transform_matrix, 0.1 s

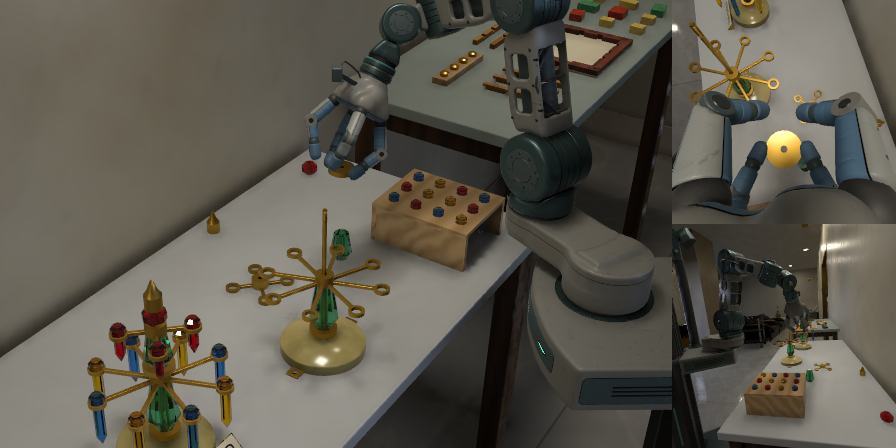R 491 -252 271, 44 40 -80, 7 -91 -42, 59, tips 0 -36 155, 32 0 154, 0 42 157, -42 0 157. Base. Camera 561 1347 1142, -4 -85 -53, -100 4 2
matrix: 0.895 0.065 0.441 0.491 -0.132 -0.906 0.402 -0.252 0.426 -0.418 -0.803 0.271; gripper: 0.059; thumb: 0.000 -0.036 0.155; index: 0.032 0.000 0.154; middle: 0.000 0.042 0.157; ring: -0.042 0.000 0.157
base: 0.000 0.000 0.000

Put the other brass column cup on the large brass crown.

matrix: 0.905 0.191 0.380 0.499 -0.010 -0.885 0.466 -0.202 0.425 -0.426 -0.799 0.289; gripper: 0.044; index: 0.031 0.000 0.154; middle: 0.000 0.031 0.155; ring: -0.032 0.000 0.154
